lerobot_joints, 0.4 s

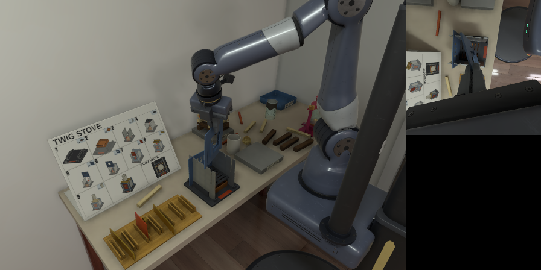R joints -48 17 95 -16 76 -59, 340 220 285, 12 -27 -96, -93 -37 -1, 2. Torso joints 540. Base. Camera -210 749 748, 63 -56 -54, -66 -75 -1
{"j1.pos": -47.7, "j2.pos": 16.7, "j3.pos": 95.2, "j4.pos": -16.1, "j5.pos": 75.7, "j6.pos": -59.0, "grip.pos": 2, "t1.pos": 539.8, "forward.pos": 0.0, "left.pos": 0.0, "turn_left.pos": 0.0}

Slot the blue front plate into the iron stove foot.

{"j1.pos": -44.3, "j2.pos": 16.6, "j3.pos": 96.4, "j4.pos": -13.8, "j5.pos": 78.3, "j6.pos": -46.3, "grip.pos": 0, "t1.pos": 539.8, "forward.pos": 0.0, "left.pos": 0.0, "turn_left.pos": 0.0}
